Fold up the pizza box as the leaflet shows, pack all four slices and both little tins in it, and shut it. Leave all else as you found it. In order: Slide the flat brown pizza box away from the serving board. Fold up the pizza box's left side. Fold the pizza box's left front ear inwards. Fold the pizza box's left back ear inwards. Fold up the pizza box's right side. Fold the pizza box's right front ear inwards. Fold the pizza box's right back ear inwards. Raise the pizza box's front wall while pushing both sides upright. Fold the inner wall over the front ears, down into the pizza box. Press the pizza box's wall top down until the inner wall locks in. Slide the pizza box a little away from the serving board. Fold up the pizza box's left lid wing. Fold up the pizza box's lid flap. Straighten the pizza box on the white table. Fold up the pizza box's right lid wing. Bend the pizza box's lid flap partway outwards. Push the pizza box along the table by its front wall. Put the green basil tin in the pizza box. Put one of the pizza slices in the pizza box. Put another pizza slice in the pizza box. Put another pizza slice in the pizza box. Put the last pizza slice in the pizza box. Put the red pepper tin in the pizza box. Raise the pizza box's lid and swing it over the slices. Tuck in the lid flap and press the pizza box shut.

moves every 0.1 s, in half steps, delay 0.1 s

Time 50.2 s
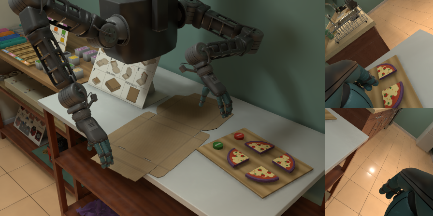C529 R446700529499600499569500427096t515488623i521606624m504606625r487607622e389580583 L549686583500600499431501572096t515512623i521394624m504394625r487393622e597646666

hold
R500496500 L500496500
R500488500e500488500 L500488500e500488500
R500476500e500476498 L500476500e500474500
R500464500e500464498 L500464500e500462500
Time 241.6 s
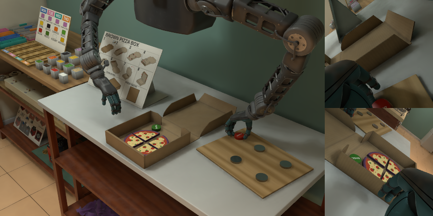C529 R443713638500600500569500428088t515495625i521598625m504598625r488599621e415629734 L582728604500600500570500428047t516478624i521403627m504428625r487418622e609600546

L500496500t499490498m501512497
L500472500i500502500
L496446500
L472436498502508500500t499489498i500501500
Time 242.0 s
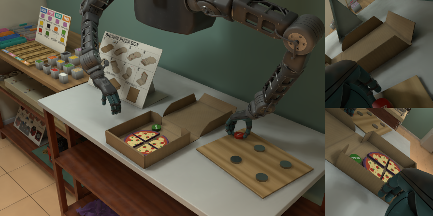C529 R443713638500600500569500428088t515495625i521598625m504598625r488599621e415629734 L582726604500600500570500428044t516477624i521409628m504428626r488420622e609598545

L442442496504516500500
L412452496506522498500
L396462498504526500500
L390474500502526502500
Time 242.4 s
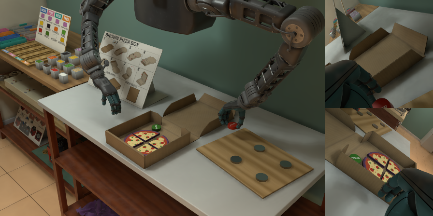C529 R443713637500600500569500428088t515495625i521598625m504598625r488599621e415629734 L571714603501600502562501422044t516477624i521409628m504428626r488420622e604590538

L388486500500522504500
L386498500500518504500e512568532
L386506498498518504500t498489498m501513496r500501500e510588540
L384510498498518502500e500606546
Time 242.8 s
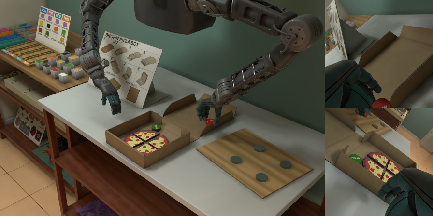C529 R443713638500600500569500428088t515495625i521598625m504598625r488599621e415629734 L547710603500600503548503412044t516477624i521410628m504428626r488420622e606598541

L386510500498518500500
L386510498498520500500
L394510498498518498500
L434506498498512498500
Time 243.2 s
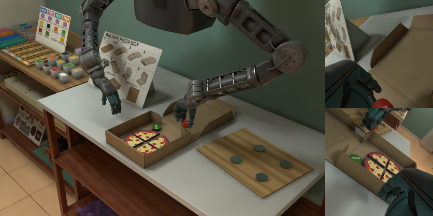C529 R443713638500600500569500428088t515495625i521598625m504598625r488599621e415629734 L522712602499600501535502406044t516478624i521410628m504429626r488421622e602623551

L476500500
hold
hold
hold
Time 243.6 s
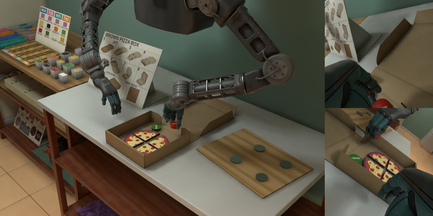C529 R443713637500600500569500428088t515495625i521598625m504598625r488599621e415629734 L514713602500600500530500405044t516478624i521410628m504429626r488421622e597632554

hold
L502502498
L502502498
L502502500
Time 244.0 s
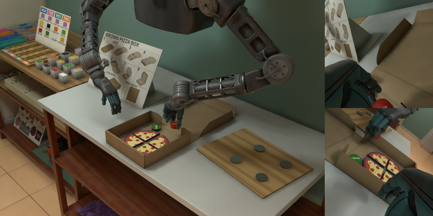C529 R443713638500600500569500428088t515495625i521598625m504598625r488599621e415629734 L514713602500600500530500405044t516478624i521410628m504429626r488421622e597631554

hold
hold
hold
L500532496
L502564494
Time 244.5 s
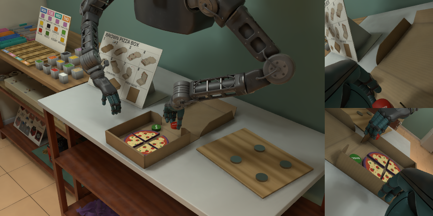C529 R443713638500600500569500428088t515495625i521598625m504598625r488599621e415629734 L514713602500600500530500405044t516478624i521410628m504429626r488421622e597631554

L500568496
L500554498
L500540498
L502528498
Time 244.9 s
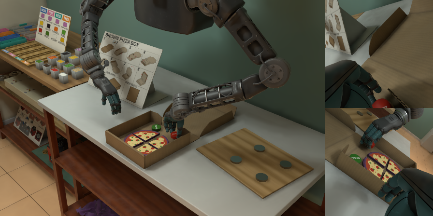C529 R443713638500600500569500428088t515495625i521598625m504598625r488599621e415629734 L514726601500600500530501405044t516478624i521410628m504429626r488421622e595636557

L500514500
hold
Lt497487497i500501500m500512496
hold
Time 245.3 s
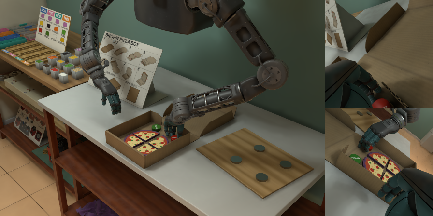C529 R443713637500600500569500428088t515495625i521598625m504598625r488599621e415629734 L514730601500600501530501405044t516478624i521410628m504429626r488421622e594638558

R506500502502500500500t500505500i500494500m500494500r500494500 Lt498490498m500509497
R542498512510500498500t500511500i500488500m500488500r500488500 Lt500497500i500499500m500503500
R584498522518498494500i500489500m500488500r500488500 L500498498t501501500i500498500m501499500r500499500
R604498526520498494500t500510500i500489500m500488500r500488500 L502496498t500503500i500496500m501497500r500496500
R606496526520498494500t500510500i500488500m500488500r500488500 L502490498t500505500i500496500m501495500r500494500
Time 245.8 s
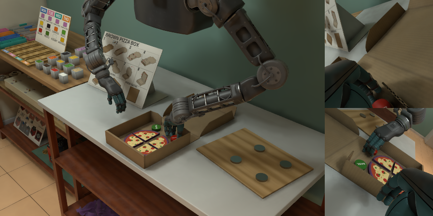C529 R452713640502600507569504428068t515505625i521588626m504588625r488588621e418631734 L514729601500600500530501405046t516480624i521409628m504429626r488421622e594638558

R606496526522498494500t500510500i500488500m500488500r500488500e556540496 L500470500t500524499i500492498m500475499r500484500
R606498526522498494500t500509500i500495500m500495500r500495500 L500446502t500523500i500491498m500478500r500485500
R606496526522500494500t500503500r500496500 L498426502502498498500i500490497m499482499r500488500
R604496526522500494500t500506499i500494499m500497499 L492422506506496494500t499506500i500492498
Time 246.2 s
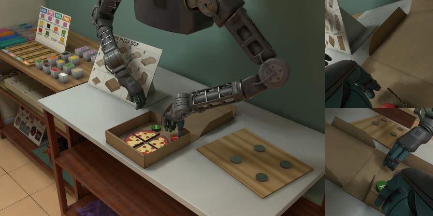C529 R475712647506597522571512430044t515516625i521575626m504575625r488575622e429639733 L514723601500600500530500405079t516499625i521403627m505408626r487406622e595635556

R604498526522498494500t500504500i500497500m500497500 L482446512516492488500
R604502530522498494500t500509498i500495499 L472476520524488484500
R598510536516498496500t501518496i499491498m500495499 L466494524528484482500i500502501e472542520
R590522544510500496500t500499500i500501500m499500500 L466498526530484480500i500504500e470544524
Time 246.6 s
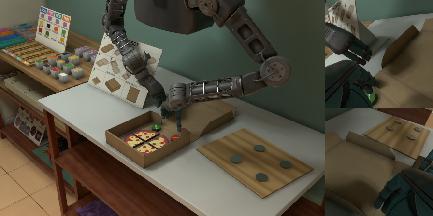C529 R497711653509592538572520433035t515522624i521571625m504573625r488573622e442646731 L511712603507599511536508407091t515505625i521397625m504402625r487401622e594635554

R580536548506500498500m500501500 L468500526530484480500i500502500
R566546544t499490502 L466500526530484480500i500503500
R542556524 L468502526530484480500
R518558504 L468502526528484480500
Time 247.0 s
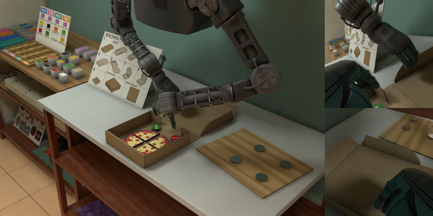C529 R515718663510590543572523435035t515522624i521572625m504572625r488573622e451647733 L505711610518592534549521415089t515505625i521400625m504402625r487401622e588643558

R502538494 L468500524528484480500
R500514496 L468504524528484482500
L476528520522486484500
L484552514516490490500
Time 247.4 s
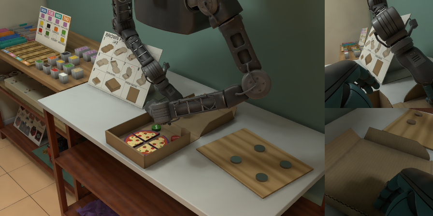C529 R517726663510590543572523435036t515521624i521572625m504572625r488573622e453648731 L498711616526579555562530428089t515505625i521401625m504402625r487401622e581650563

L492564508508496496500
L498564504
L500554500
L500538498
